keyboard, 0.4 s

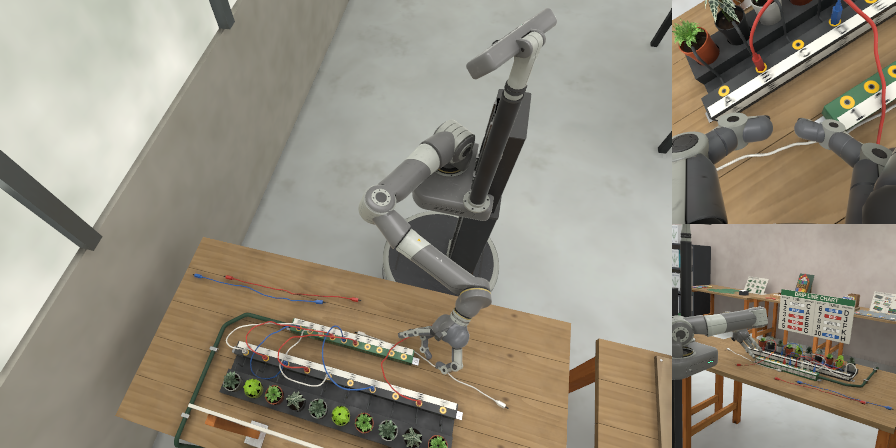R 176 1446 310, -44 71 -55, -63 19 75, 21, tips 0 -23 158, 30 124 157, 0 21 160, -30 125 157. Base. Camera 1547, -8 86 50, 100 9 0

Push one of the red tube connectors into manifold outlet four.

> d13 f9 w68 i13 e4 l18 x1
